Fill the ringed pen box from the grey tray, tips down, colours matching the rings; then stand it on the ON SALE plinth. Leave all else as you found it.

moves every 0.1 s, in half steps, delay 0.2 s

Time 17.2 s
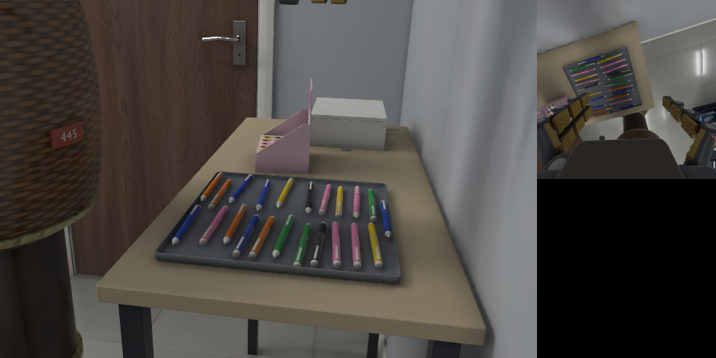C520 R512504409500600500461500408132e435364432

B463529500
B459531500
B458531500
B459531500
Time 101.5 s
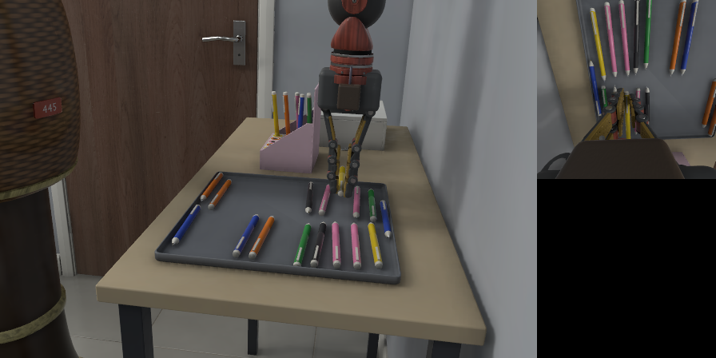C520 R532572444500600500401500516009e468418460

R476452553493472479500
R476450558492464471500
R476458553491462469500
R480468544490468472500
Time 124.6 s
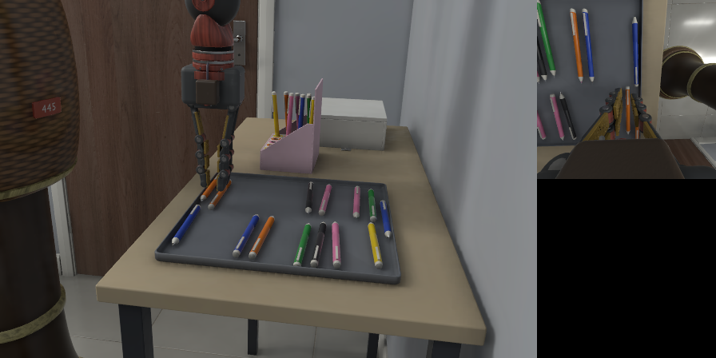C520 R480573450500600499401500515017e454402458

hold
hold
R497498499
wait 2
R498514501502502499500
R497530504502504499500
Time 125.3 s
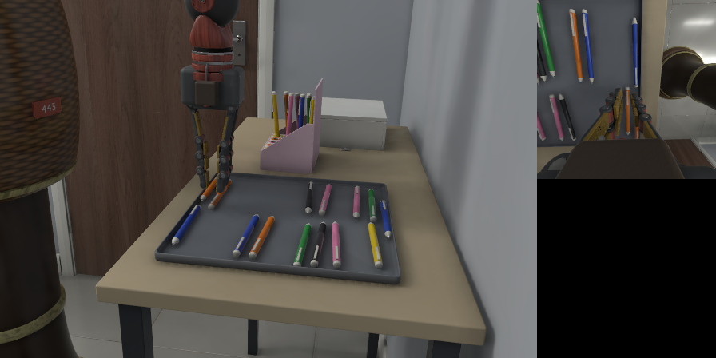C520 R480573450500600499401500515017e454402458

R496532502
R500524500
R497518499
R496514500
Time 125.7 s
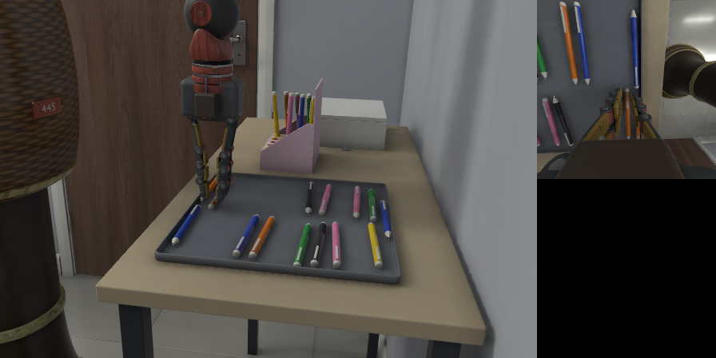C520 R480579450500600500401500516017e457408457

R497506499
hold
hold
R497496499500502500483
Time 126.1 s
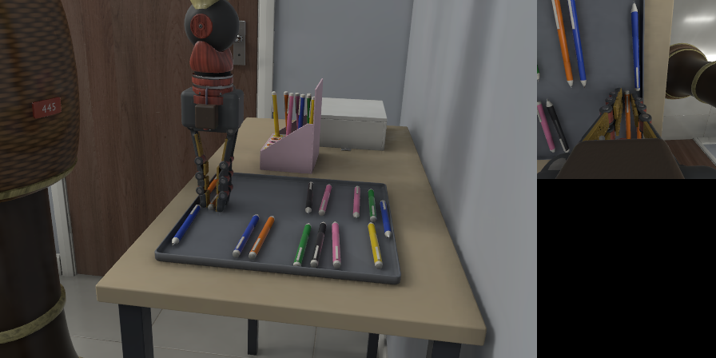C520 R480582450500600500401500516017e458410457

hold
hold
hold
hold
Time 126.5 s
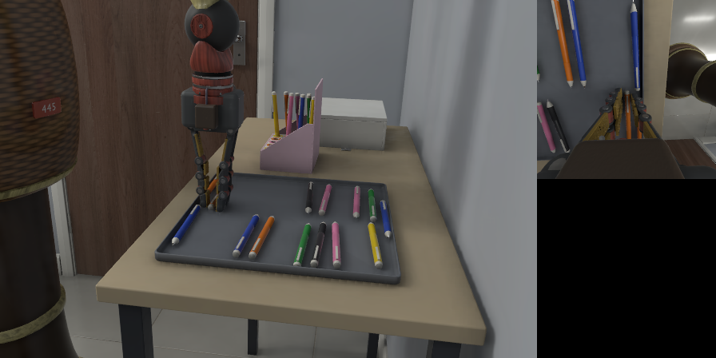C520 R480582450500600500402500517017e458410457

hold
hold
hold
R497488499
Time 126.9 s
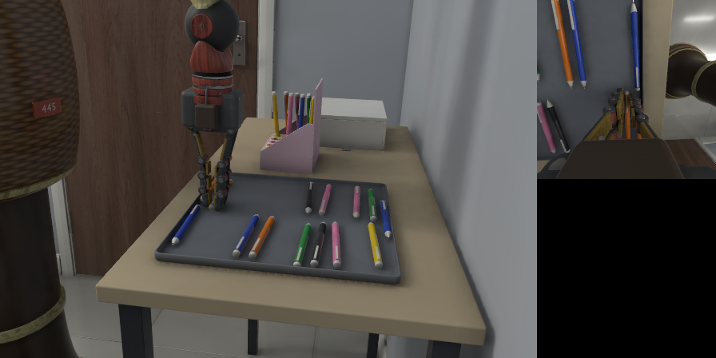C520 R480582450500600500402500517009e458410457

R497474499
R499458498
R497448499
R497454499
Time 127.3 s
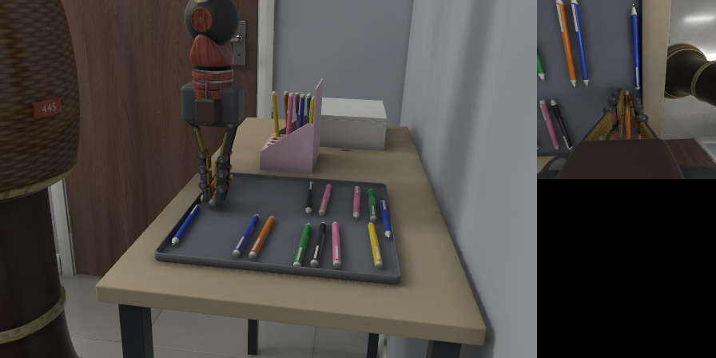C520 R480577450500600500402500517009e456406458

hold
hold
R499498498
hold
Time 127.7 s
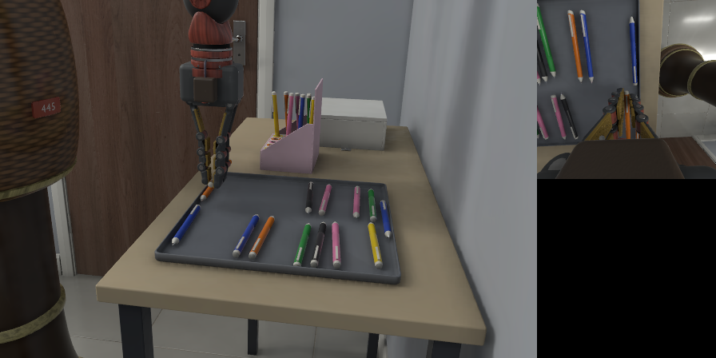C520 R480572450500600500402500517009e454401458

hold
R497488513499494498500
R501480524499488494500
R505472540494478485500
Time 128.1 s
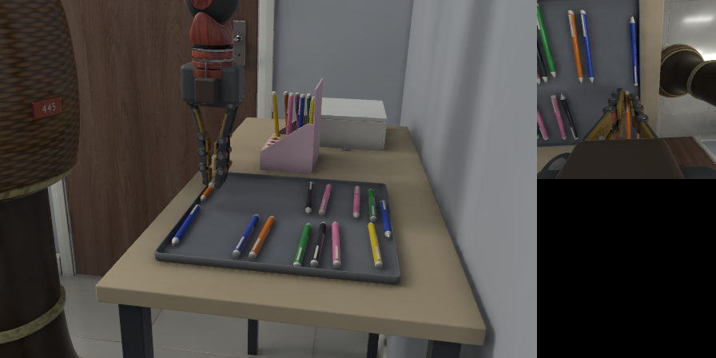C520 R480571451500600500401500516009e453401459

R505468549493470477500
R505468549493468474500
R501474540493470477500
R500480538491470478500
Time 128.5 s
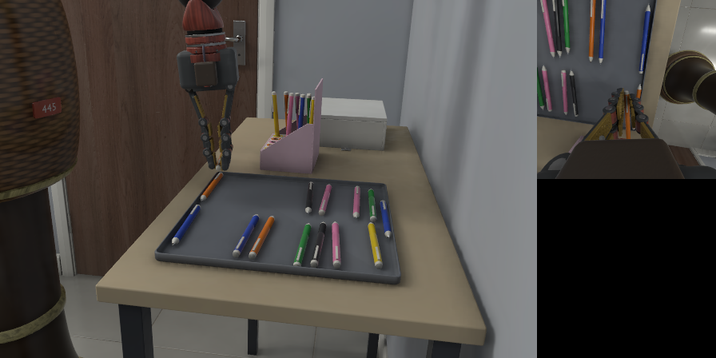C520 R482565460515599497401515496009e449394467

R503478541490466472500
R505474549488462468500
R505472554487460466500
R505474554485460467500
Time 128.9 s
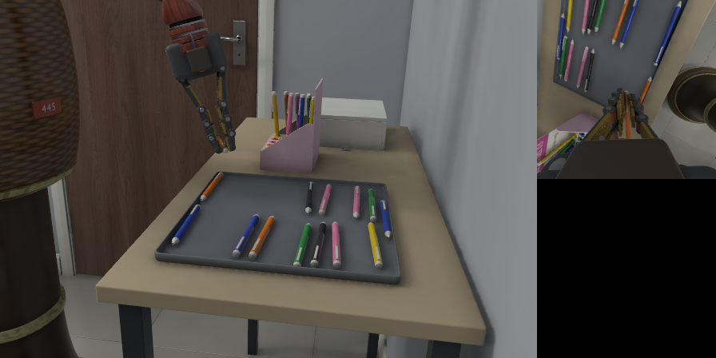C520 R482561469535593495410532470009e447392475

R505474554484460465500
R507476553484460465500
R507476553484462465500
R509478552483462464500
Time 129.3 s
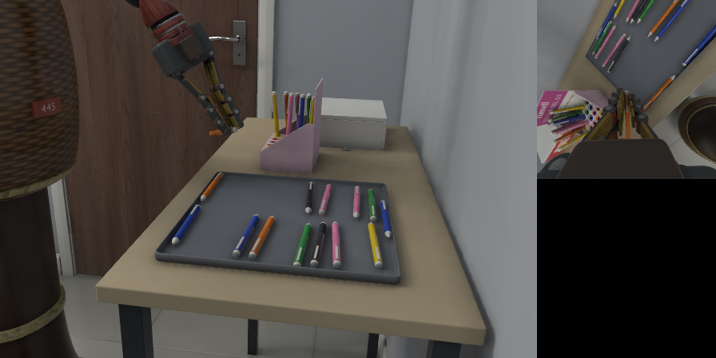C520 R484556481558581497433546442009e446395483

R508478550482462464500
R507480548482462464500
R509480547483462464500
R510482545485464463500
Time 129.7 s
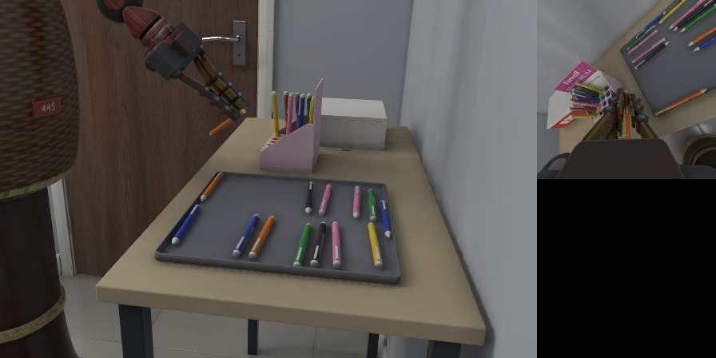C520 R486551492576565506464549421009e447404489

R511482544485464463500
R511482544484464461500
R513484543483466459500
R513484543484468456500
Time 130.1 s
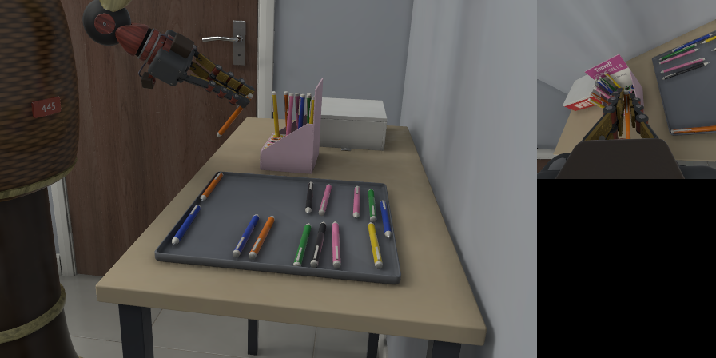C520 R489548502587544521500543410009e450416489

R514484540486470455500
R514484540486472455500
R517484536485474454500
R518484536487474453500
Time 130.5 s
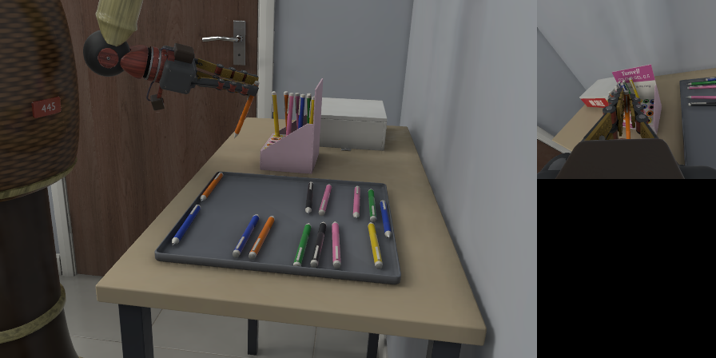C520 R493545511591519537531527409009e452430487

R521484536486476455500
R524484537485478463500
R524486533488484477500
R521490523494490489500
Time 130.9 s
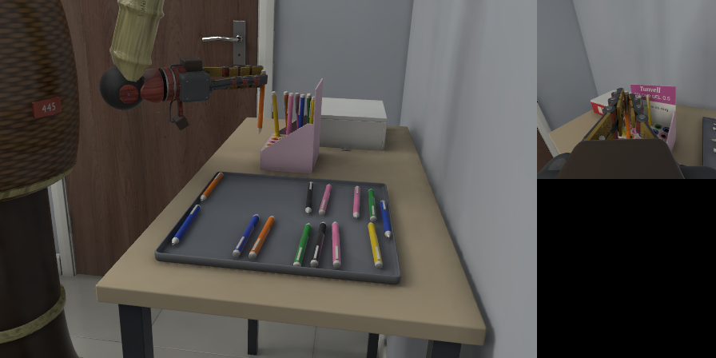C520 R498542520586495551551505414009e453442484

R514494513
Re445494502
Re445494499
Re443494498
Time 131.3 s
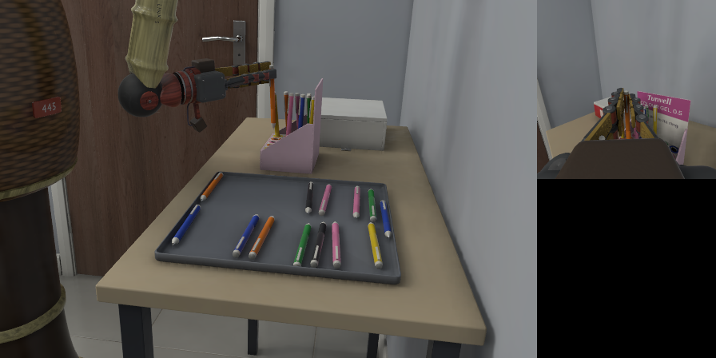C520 R501541523583492555555500417009e454443485

R499498498
Re444494500
Re444494500
Re444494500
hold
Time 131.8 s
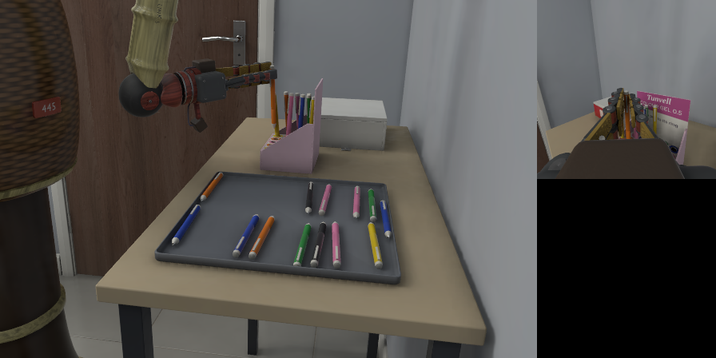C520 R501541523583492555555500417009e454443485

hold
R502508499498500501500
R505520497
R505526497
R502528499501500502500
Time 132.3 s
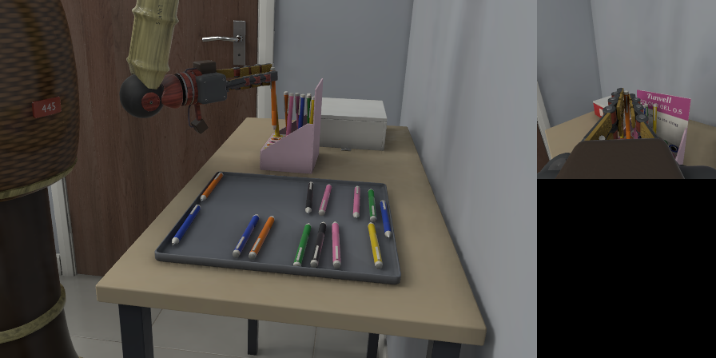C520 R502543523583493555555500417009e454445485

R500532500499500503500
R501534502497500504500
R505532504494500510500
R508526507491500514500
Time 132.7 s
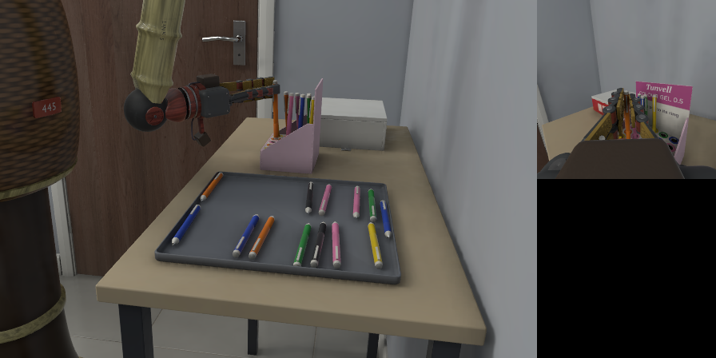C520 R503551523583494555555500417009e455451485

R505512504
R500502500
hold
hold
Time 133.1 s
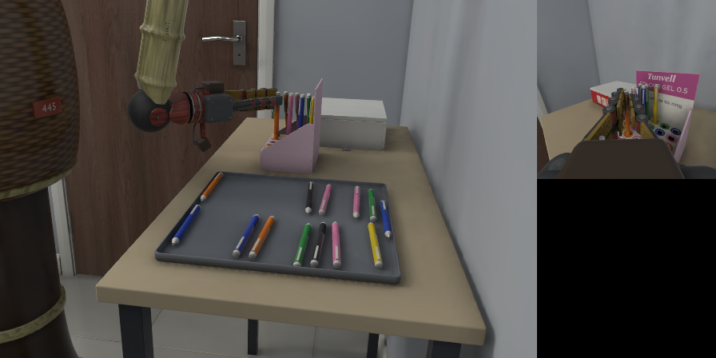C520 R504555525583502555555500417009e456450486

hold
hold
hold
R497494499
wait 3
R497496499500500500510
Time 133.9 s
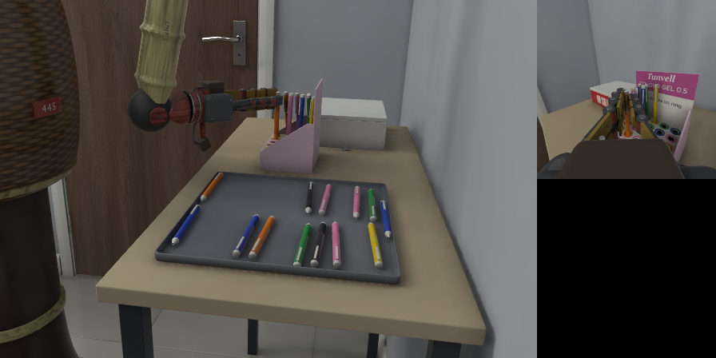C520 R505555524583502555555500417009e456450486

R497496499500500500505
hold
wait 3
R494498492500502500500
R485498481501504502500
